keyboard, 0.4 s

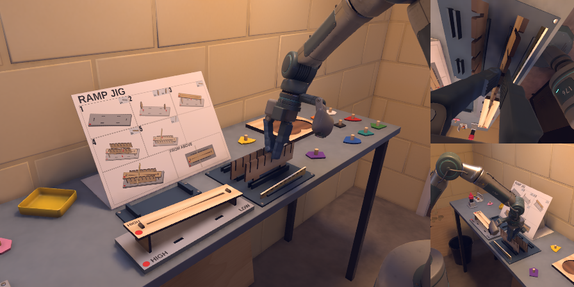R 175 429 861, -22 95 -20, 68 0 -74, 5. Camera 505, 1 42 91, 100 -1 0

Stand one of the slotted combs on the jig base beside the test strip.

> a39 r36 s52 i9 e1 l1 x5
